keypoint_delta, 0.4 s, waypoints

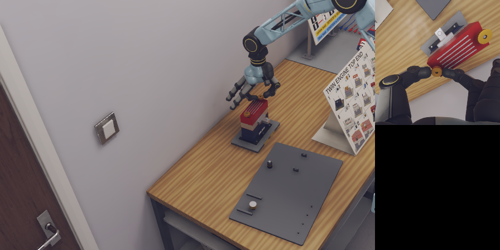R 123 1266 1603, 0 100 0, -98 0 -20, 22, tips 0 -25 158, 30 124 157, 0 20 160, -30 124 157. Camera 1424, -9 65 76, 99 14 0

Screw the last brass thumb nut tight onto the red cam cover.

R500501500481500481520500516t500507497i500492507m500490495r500493507
